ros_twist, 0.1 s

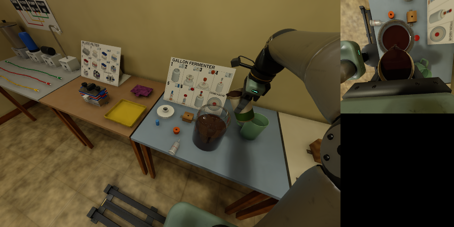R 465 83 299, 0 14 -99, 100 -5 -1, 59. Base. Camera 7 181 649, 64 27 -72, 39 -92 0

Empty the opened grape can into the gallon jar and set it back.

twist: {linear: {x: -0.010, y: -0.015, z: -0.047}, angular: {x: -0.52, y: 0.04, z: 0.00}}
gripper: {position: 0.050}
cmd_vel: {linear: {x: 0.000, y: 0.000}, angular: {z: 0.00}}
